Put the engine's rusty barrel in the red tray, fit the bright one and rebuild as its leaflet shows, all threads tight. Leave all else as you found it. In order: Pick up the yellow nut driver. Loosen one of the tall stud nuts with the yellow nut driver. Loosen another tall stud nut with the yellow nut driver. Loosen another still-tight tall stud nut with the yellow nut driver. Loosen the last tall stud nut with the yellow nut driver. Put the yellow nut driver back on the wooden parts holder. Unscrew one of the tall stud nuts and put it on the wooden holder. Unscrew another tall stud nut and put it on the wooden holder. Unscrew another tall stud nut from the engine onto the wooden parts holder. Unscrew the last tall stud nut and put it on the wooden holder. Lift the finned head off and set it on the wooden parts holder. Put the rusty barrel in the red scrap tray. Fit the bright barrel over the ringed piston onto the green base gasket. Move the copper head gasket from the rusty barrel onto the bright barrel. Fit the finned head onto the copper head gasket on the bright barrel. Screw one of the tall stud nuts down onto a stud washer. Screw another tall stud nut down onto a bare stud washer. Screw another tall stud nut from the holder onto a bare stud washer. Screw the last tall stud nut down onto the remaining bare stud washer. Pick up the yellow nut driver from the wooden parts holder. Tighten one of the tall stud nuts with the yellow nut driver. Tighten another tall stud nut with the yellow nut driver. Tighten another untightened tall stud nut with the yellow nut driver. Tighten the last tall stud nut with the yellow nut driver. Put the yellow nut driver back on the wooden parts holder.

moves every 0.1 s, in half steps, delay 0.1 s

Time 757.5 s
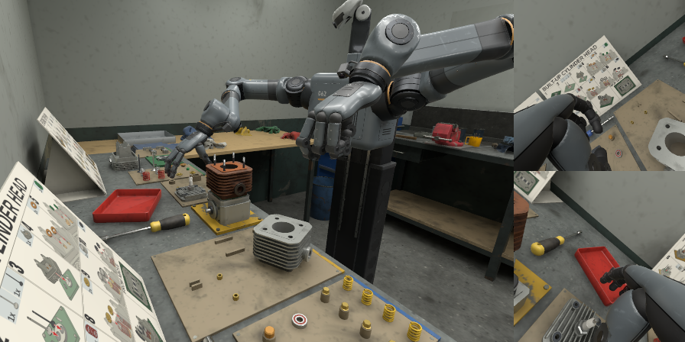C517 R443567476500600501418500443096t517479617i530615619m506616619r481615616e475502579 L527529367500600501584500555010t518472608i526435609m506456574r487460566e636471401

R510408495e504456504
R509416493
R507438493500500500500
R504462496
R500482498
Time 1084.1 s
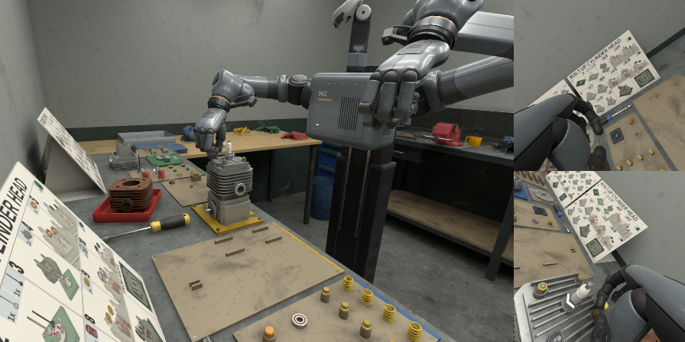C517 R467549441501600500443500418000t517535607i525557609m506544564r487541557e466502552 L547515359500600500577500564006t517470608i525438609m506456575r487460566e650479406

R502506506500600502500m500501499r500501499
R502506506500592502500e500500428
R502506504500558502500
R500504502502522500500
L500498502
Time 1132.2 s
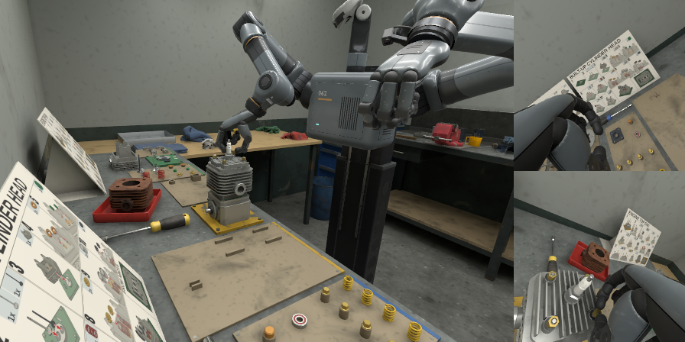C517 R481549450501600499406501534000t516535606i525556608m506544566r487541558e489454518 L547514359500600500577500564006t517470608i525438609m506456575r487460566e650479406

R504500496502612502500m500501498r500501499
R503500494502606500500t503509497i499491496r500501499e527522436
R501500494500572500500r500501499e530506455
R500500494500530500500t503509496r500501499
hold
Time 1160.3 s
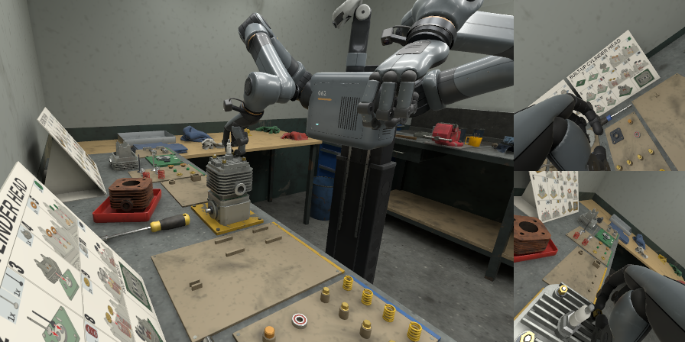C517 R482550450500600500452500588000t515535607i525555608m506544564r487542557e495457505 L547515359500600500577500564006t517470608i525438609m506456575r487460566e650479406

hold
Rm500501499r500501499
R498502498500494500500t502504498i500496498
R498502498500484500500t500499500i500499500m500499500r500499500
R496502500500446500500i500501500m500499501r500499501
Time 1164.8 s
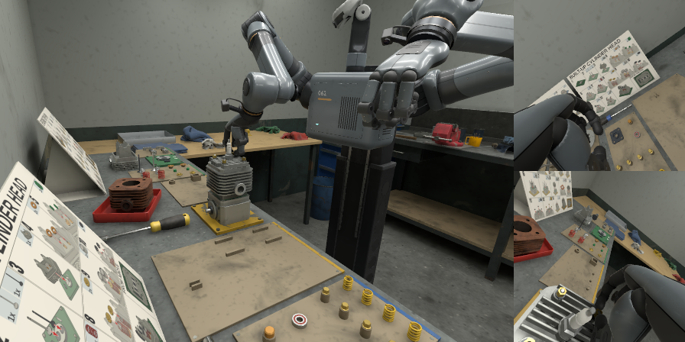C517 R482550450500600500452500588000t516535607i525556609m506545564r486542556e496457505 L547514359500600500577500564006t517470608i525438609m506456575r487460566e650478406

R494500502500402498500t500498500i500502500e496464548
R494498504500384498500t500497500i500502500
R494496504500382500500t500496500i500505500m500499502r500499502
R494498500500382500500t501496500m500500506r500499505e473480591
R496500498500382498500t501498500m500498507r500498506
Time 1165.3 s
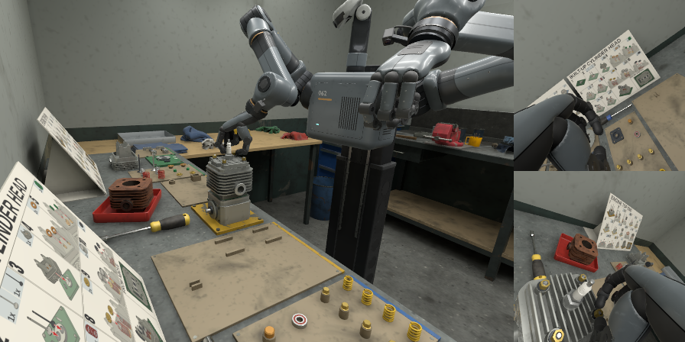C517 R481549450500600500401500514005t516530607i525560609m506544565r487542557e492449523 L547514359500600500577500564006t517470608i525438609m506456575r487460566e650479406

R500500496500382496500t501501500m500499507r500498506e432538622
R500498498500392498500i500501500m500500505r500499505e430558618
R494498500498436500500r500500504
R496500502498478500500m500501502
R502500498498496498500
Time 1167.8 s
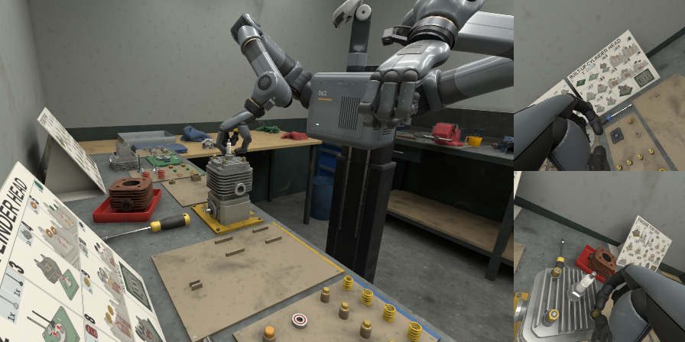C517 R481550450501600499403501523000t515534607i525554608m506544566r487540559e488455519 L547514359500600500577500564006t517470608i525438609m506456575r487460566e650479406

R506502496502604502500m500501498r500501499e522524428
R503502494502590500500
R502504496500574500500m500501499r500501499e538500451
R500502496500544500500e541486464
R500502496
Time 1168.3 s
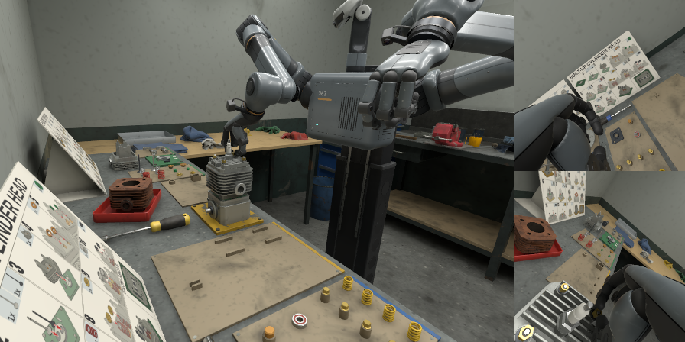C517 R482550450500600500452500588000t515535607i525555608m506545564r487542557e496457505 L546514359500600500577500564006t517470608i525438609m506456575r487460566e650479406

hold
hold
R498500500500500500500
hold
hold
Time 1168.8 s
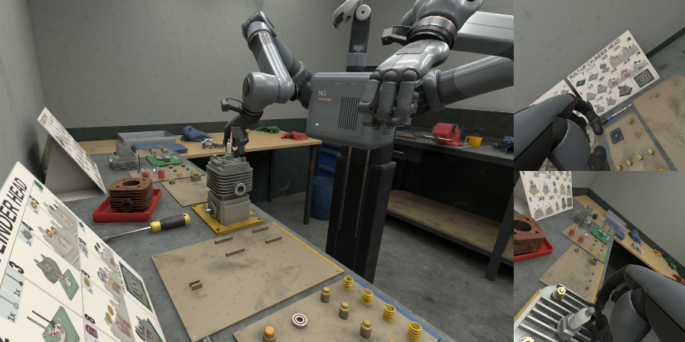C517 R482550450500600500455500589000t515535607i525555608m506545563r487542557e496457504 L547514359500600500577500564006t517470608i525438609m506456575r487460566e650479406

hold
R500500500
hold
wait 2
R498502498500496500500t504507497r500501499
R498502496500486500500t502503499i500496498r500501500
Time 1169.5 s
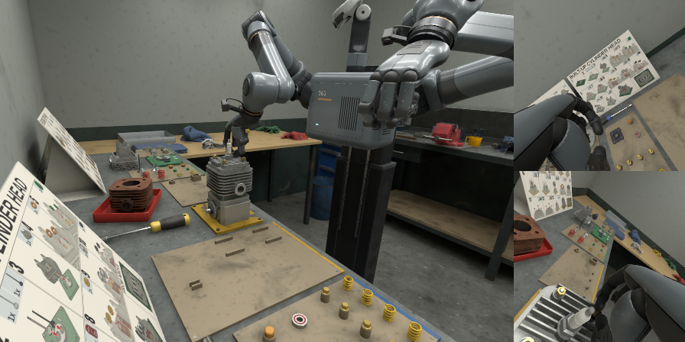C517 R482550450500600500454500589000t515535607i525555609m506545563r487542557e496457504 L547514359500600500577500564006t517470608i525438609m506456575r487460566e650479406

R494502499498446500500t500499500i500501500r500499500
R492502499500404498500r500499501
R492500501500386498500t500498500i500502500e489464563
R494500502500384500500t500498500i500502500
R494500502500384500500t500496500i500504500
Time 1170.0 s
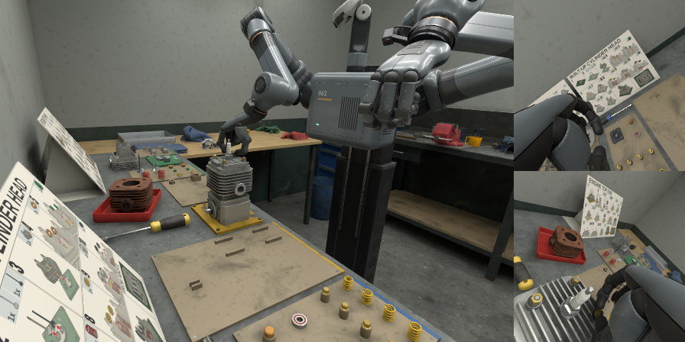C517 R481550449500600500407500537002t515532607i525557609m506545563r487542557e493450517 L547514359500600500577500564006t517470608i525438609m506456575r487460566e650478406

R496500500500382498500t500496500
R498500498500382496500t501499500i500504500m500499504r500499503e443526615
R500500498500390498500m500498507r500499505e436554618
R496498500498432500500t502501501m500498507r500499505
Rm500500506r500499506
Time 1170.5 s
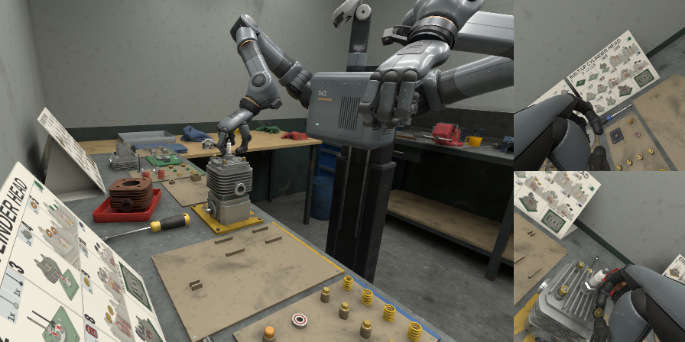C517 R480549449500600501421501438006t516530607i525562609m506543569r487541561e481456543 L546514359500600500577500564006t517470608i525438609m506456575r487460566e650479406

Rm500501505
Rr500500503
R500500498500500500500m500500502
hold
Rt500505500i499495500
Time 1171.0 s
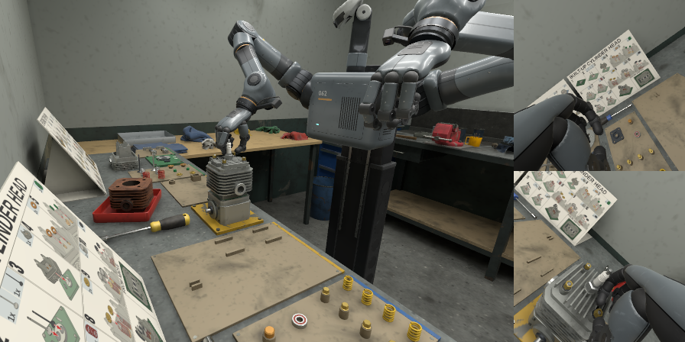C517 R480549449500600500424500435006t517530608i525562609m506544575r487540566e481457544 L547515359500600500577500564006t517470608i525438609m506456575r487460566e650479406

hold
R500502500i499495500
Rt500498500i499495500
R500500500500502498500t500498500i500499500
Rt501503498i500497498m500500499r500500499
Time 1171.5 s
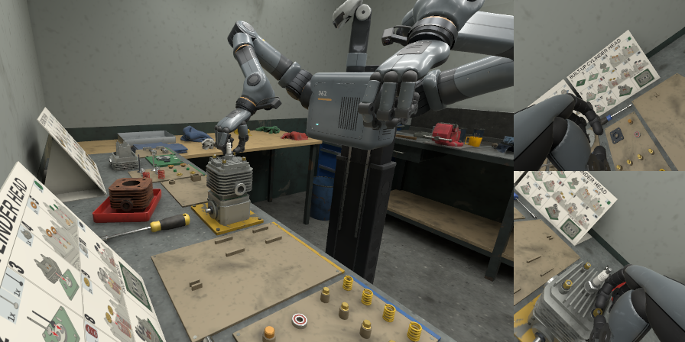C517 R480549449500600500424500435000t517533608i525557609m506544575r487540566e481457544 L547514359500600500577500564006t517470608i525438609m506456575r487460566e650479406

Rt501507497i499495496m500500497r500500497
Rt501504498i500497498
R502500502500502500500t501504499i500496498m500500497r500500497
R500500500500504500500m500500497r500500497
R502500502500530500500m500500497
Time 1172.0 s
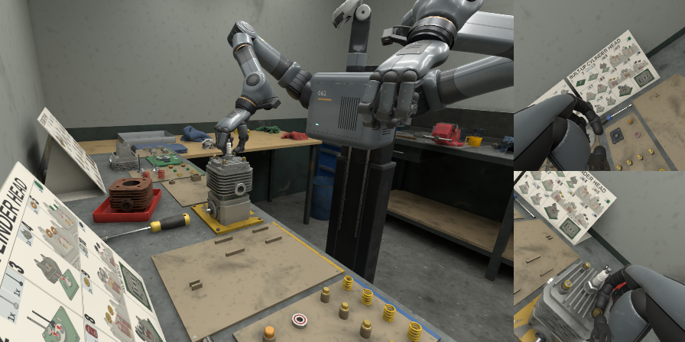C517 R480549449501600500423501436000t517534607i525556608m506544571r487540563e481457543 L546514359500600500577500564006t517470608i525438609m506456575r487460566e650479406

R502500504500576502500m500500497r500500497
R504502502500606502500i500495498m500500497e528484401
R506500500500616502500t501505498m500500497r500501497
R506500498500620504500t502506498i500495498m500500497e534502397
R506502498500620502500t503507497i500494497m500500497r500501498
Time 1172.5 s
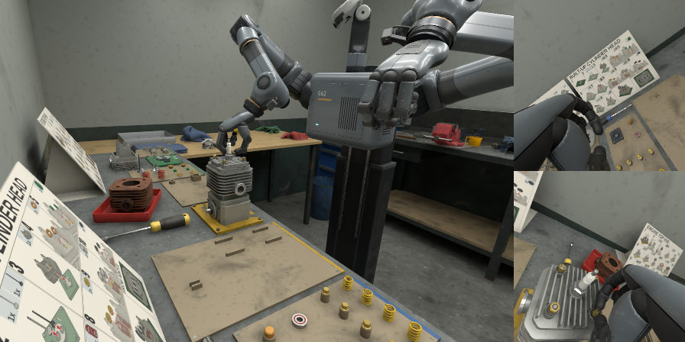C517 R481550450501600499401501512000t516534607i525555608m506544566r487541558e487455521 L547514359500600500577500564006t517470608i525438609m506456575r487460566e650479406

R506502498500610502500t503508496i499493496m500501498r500501499e525522420
R504502496502594500500t503509496i499492495r500501499
R502504496502584500500m500501499r500501499e530510445
R502502496500562500500e546490454
R500500494500528500500t504508497
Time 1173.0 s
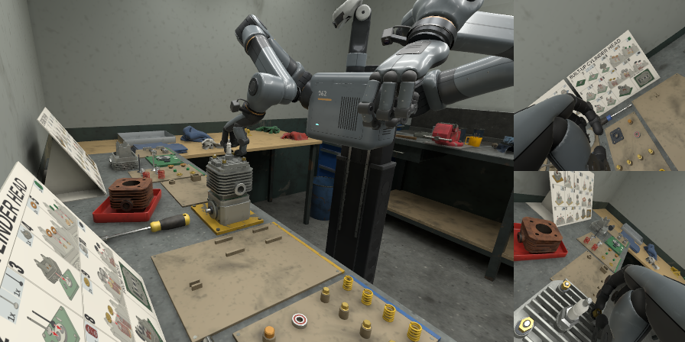C517 R482550450500600499444500583000t515536606i525554608m506545564r486542557e492458507 L546514359500600500577500564006t517470608i525438609m506456575r487460566e650479406

hold
R496500496500500500500
Rt504506497
R498502496500498500500t502503499i500496498
R496502498500494500500t500499500i500501500
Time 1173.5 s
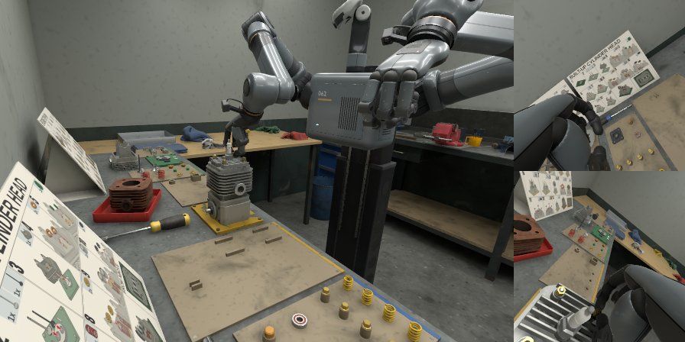C517 R482550450500600500454500589000t515536606i525555608m506545563r486543556e496457504 L547514359500600500577500564006t517470608i525438609m506456575r487460566e650479406

R494502499500464500500
R492502501500418500500t500498500i500502500e499470536
R492500503500390498500t501498500i500502500e493460557
R494498502500384498500t501497500i500503500e484466572
R494498500500384498500t502496500i501505500m500499505r500499504
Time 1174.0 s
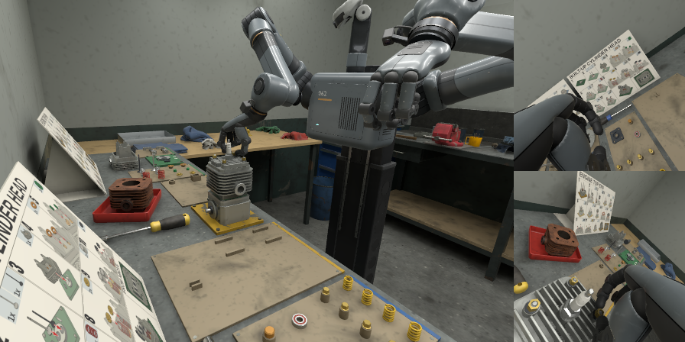C517 R481550450500600500410500544002t515533607i525558608m506545563r486543556e494450515 L547514359500600500577500564006t517470608i525438609m506456575r487460566e650478406

R494500500500384498500t502496501m500500506r500497506
R496500498500382498500t502498501m500500506r500498507e447518611
R500498496500382498500t501500501m500500506r500499506e432550624
R498498498498414498500m500499505r500500504
R494498502498462500500m500499504
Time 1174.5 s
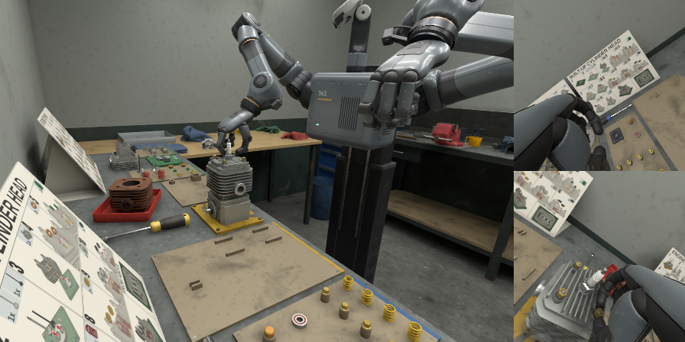C517 R480549449500600501418501442007t517530608i525562608m506544572r487540565e482456542 L547514359500600500577500564006t517470608i525438609m506456575r487460566e650479406

R498500500r500500501
Rr500500501
hold
hold
R498500502t501503500i500497501
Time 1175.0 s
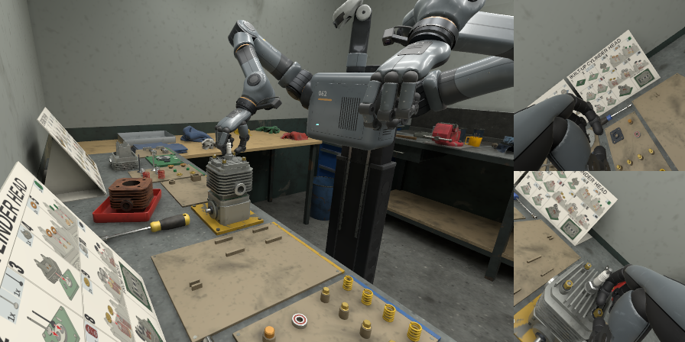C517 R480549449500600500424500435006t517530608i525562608m506544575r487540567e481456544 L547515359500600500577500564006t517470608i525438609m506456575r487460566e650479406

Rt500505500i499496501
Ri499495500
R502500498t500503500i500494500
Rt500498500i499495500
Rt501499499i500499499
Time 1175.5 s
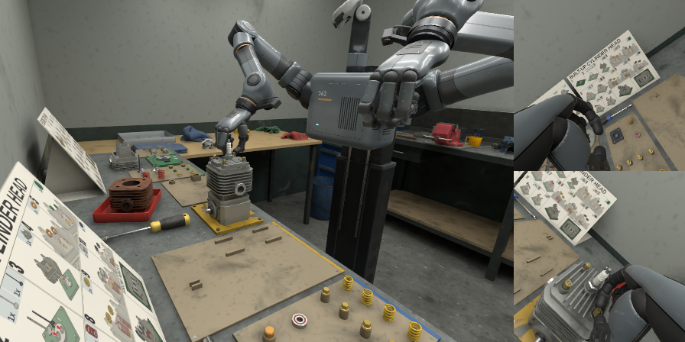C517 R480549449500600500424500435000t517534608i525556610m506544575r487540567e481456544 L547514359500600500577500564006t517470608i525438609m506456575r487460566e650479406

R500500500500502500500t501503498i500497497m500500499r500500499
Rt501507497i499495496m500500497r500500497
R502500502500502500500t501504498i500497498
R502500502500512500500t501504499i500496499m500500497r500500497
R502500502500552500500i500496498m500500497r500500497
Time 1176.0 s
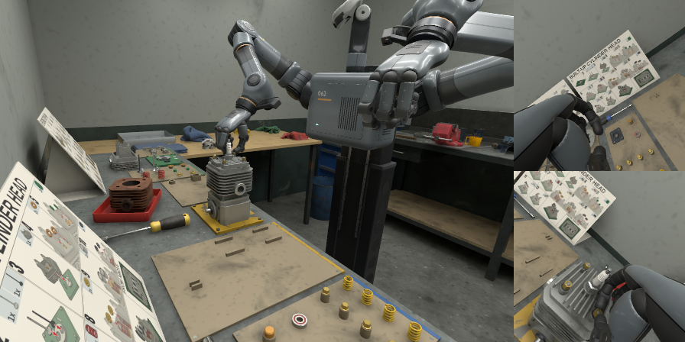C517 R480549449500600500422500437000t517534607i525556609m506544572r487540564e481456543 L546514359500600500577500564006t517470608i525438609m506456575r487460566e650479406

R502502504500594500500t501504499i500495498m500500497r500500497e521484414
R504502504500614502500t501505498i500495497m500500497r500500497
R504502502500618502500t501506498i499494497m500500497r500500497e535496395
R504502500500618502500t501507497i499493496m500500497
R504502500500616502500t502508497m500500497r500501498
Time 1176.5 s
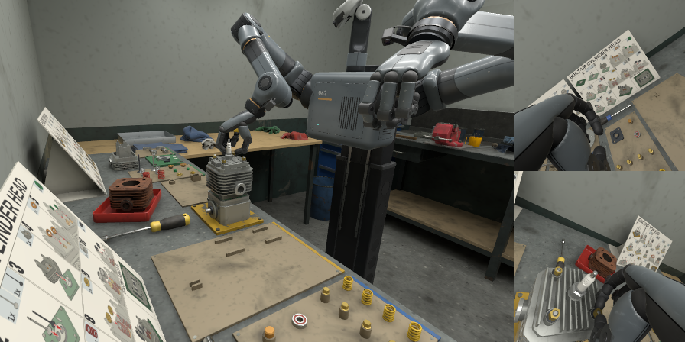C517 R481550450501600499401501512000t516534607i525555609m506544568r487540560e487454523 L547515359500600500577500564006t517470608i525438609m506456575r487460566e650478406

R504502500502604502500t503509496i500492495e520526432
R504502500502590500500m500501498r500501499
R504502500500576500500r500501499e538498451
R502502500500544500500t503508497r500501499e543484464
R500500500500514500500
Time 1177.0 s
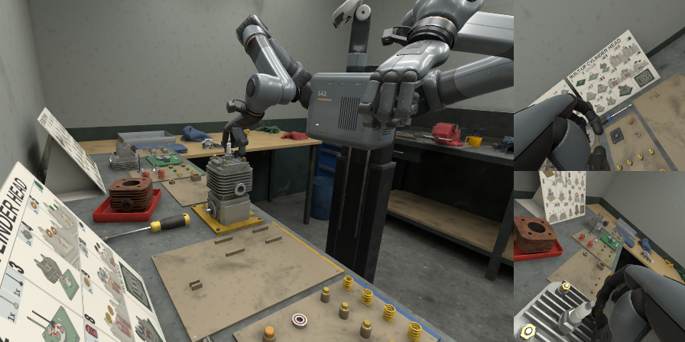C517 R482550450500600499453500588000t516535606i525554608m506545564r487542557e496457504 L546514359500600500577500564006t517470608i525438609m506456575r487460566e650479406

hold
hold
Rt503505498i500495497r500501499
Ri500494497
R498502500500498500500t501503499i500497498
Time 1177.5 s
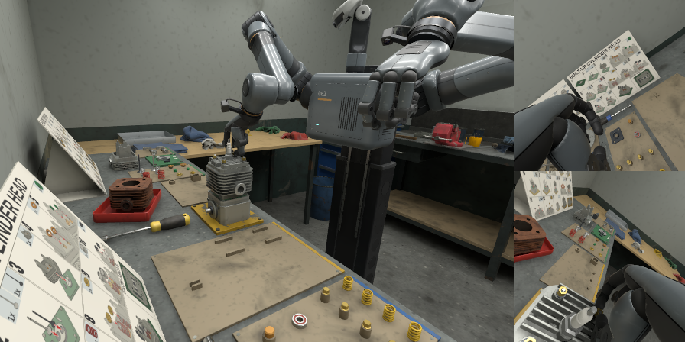C517 R482550450500600500454500589000t516535606i525555608m506545564r486543556e496457504 L547514359500600500577500564006t517470608i525438609m506456575r487460566e650479406

R498502500500494500500t499500500i500499500r500499501
R498500502500464500500t500499500i500501500
R494500502500418500500t500499500i500502500
R494500502500390498500t500498500i500502500e493462557
R494498502500384498500t500497500i500503500
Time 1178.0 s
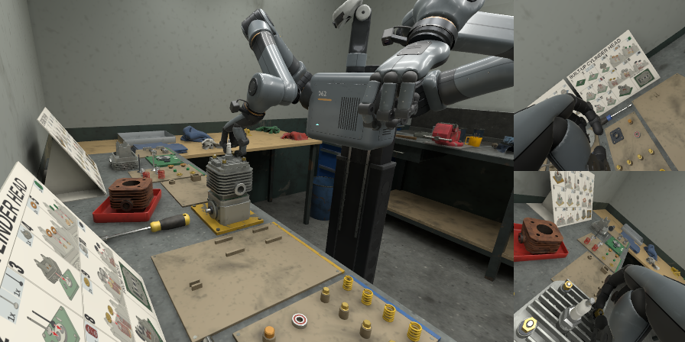C517 R481550449500600499422500563001t516533606i525557608m506545564r487542557e495452511 L547515359500600500577500564006t517470608i525438609m506456575r487460566e650479406

R494498502500382500500t500496500i500503500
R494498500500382500500e470486595
R498498498500382498500t501500500i500503500m500499504r500499503e447516611
R502498496500382496500t501501501m500500506r500499505e426554627
R498498498498412498500t501501501i500502500m500500506r500498506
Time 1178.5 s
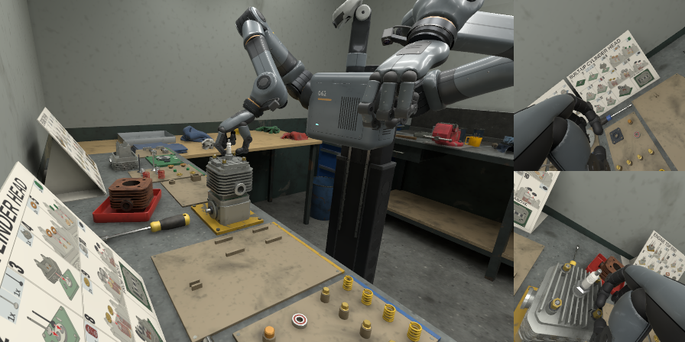C517 R480550449501600501409501459006t516530607i525561608m506544566r487541559e483454538 L547514359500600500577500564006t517470608i525438609m506456575r487460566e650479406

R494498500498460500500m500500506r500499506
R500500498498490500500m500500505
Rm500500504r500500503
Rm500500502
hold
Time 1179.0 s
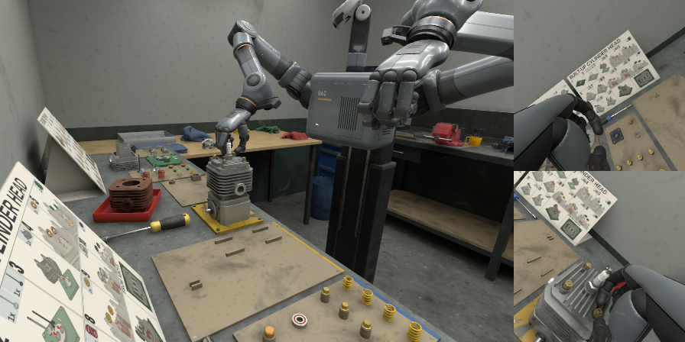C517 R480549449500600500424500435006t517530607i525562609m506544574r487540566e481456544 L547515359500600500577500564006t517470608i525438609m506456575r487460566e650479406

Rt501505500i500496500
hold
Ri499496500
Rt500498500i500496500
Ri500496500
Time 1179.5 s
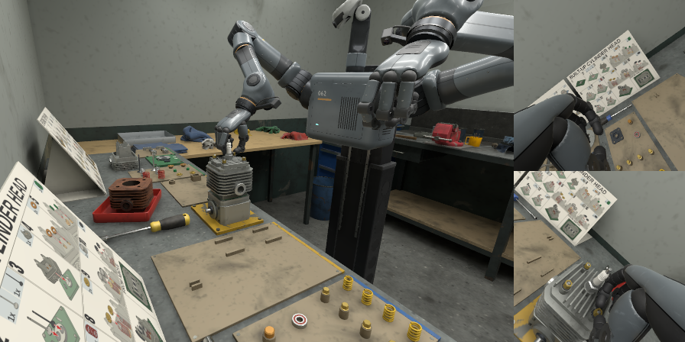C517 R480549449500600500424500435001t517533608i525558609m506544575r487540566e481456544 L547514359500600500577500564006t517470608i525438609m506456575r487460566e650479406

Rt500501499i500499499
R500500502500502500500t501505498i500497498m500500498r500501498
Rm500500497r500500497
R502500500500502500500t501505499i500496499m500500497r500500497
R500500500500504500500i500496498m500500497r500500497
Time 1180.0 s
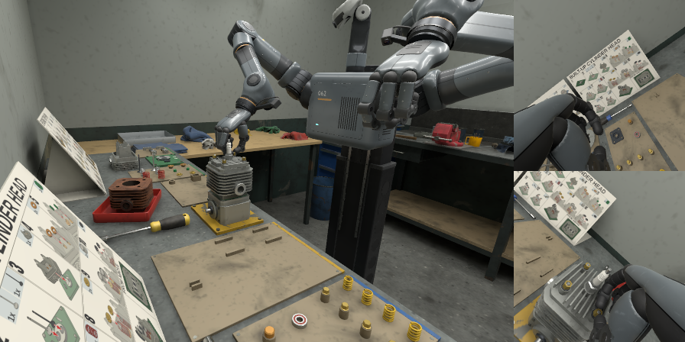C517 R480549449500600500423500436000t517534607i525556608m506544572r487540564e481456543 L547514359500600500577500564006t517470608i525438609m506456575r487460566e650479406

R500500502500534500500m500500497r500500497
R502502504500580500500m500500497r500500497e520484426
R502502502500608502500t501505498i500495498m500500497r500500497
R504502500502618502500t501506498m500500497e535492391
R504504500502620502500t502507497i500495497m500500497r500501497
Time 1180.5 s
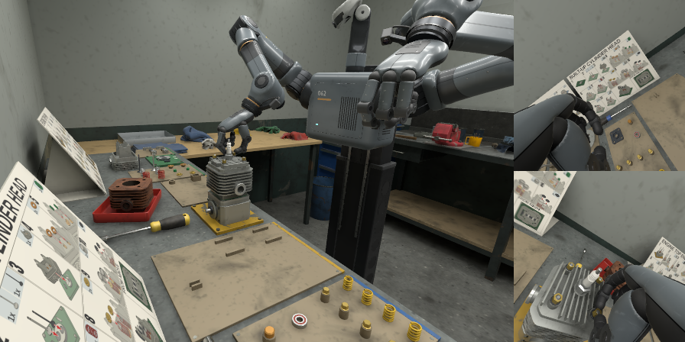C517 R480550450501600499400501492000t516534607i525555608m506544568r487540560e486454525 L547514359500600500577500564006t517470608i525438609m506456575r487460566e650479406

R504504500500618502500t502508497i499494497m500500497
R504504500500608502500t503509496i499493496e524524424
R504504498502594500500i499492496m500501498r500501499
R504506498502584500500e530512447
R502506498500558500500r500501499e541492458
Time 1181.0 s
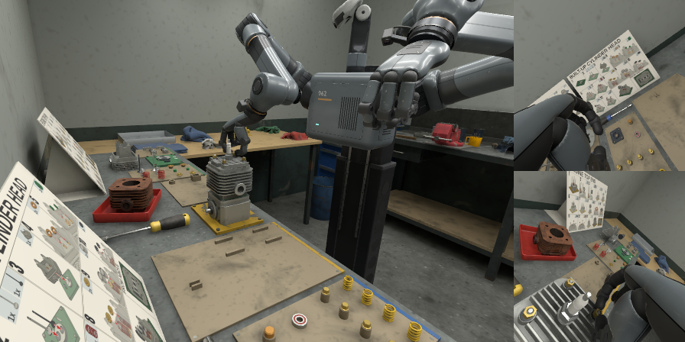C517 R482550450500600499439500579000t516535607i525555608m506545564r487542557e493458507 L547514359500600500577500564006t517470608i525438609m506456575r487460566e650479406

R500504498
hold
R498502498500500498500
hold
hold
